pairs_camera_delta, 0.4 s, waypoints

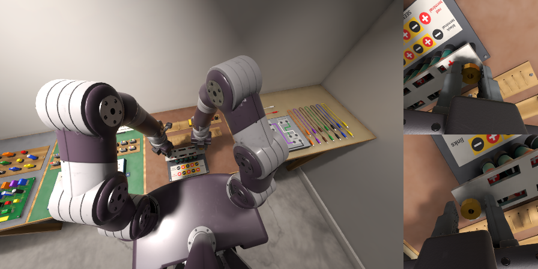R -3 67 723, 0 53 85, -100 -4 3, 37. L -180 96 690, 0 53 85, -86 -43 27, 24. Base. Camera 749, 0 -52 -85

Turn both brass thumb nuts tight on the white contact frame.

R: position x=+0 y=+0 z=+0 | L: position x=+0 y=+5 z=+8 rotation rx=+0.1 ry=+0.0 rz=+0.0 grip=-9 | base forward=+0 left=+0 turn_left=+0.0
